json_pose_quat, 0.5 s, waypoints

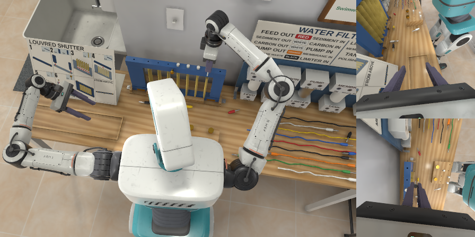R 492 -119 1113, 0 0 -100, -98 18 0, 12. L 358 406 913, -6 -66 -75, -100 9 0, 70. Base. Camera -210 -33 2106, 42 2 -91, 6 -100 0
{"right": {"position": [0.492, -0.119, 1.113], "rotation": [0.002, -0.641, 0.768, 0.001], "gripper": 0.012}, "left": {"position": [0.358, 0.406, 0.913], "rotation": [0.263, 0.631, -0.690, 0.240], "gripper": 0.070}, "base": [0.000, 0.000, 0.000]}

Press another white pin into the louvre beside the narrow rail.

{"right": {"position": [0.530, -0.123, 1.110], "rotation": [0.003, -0.670, 0.742, -0.005], "gripper": 0.000}}
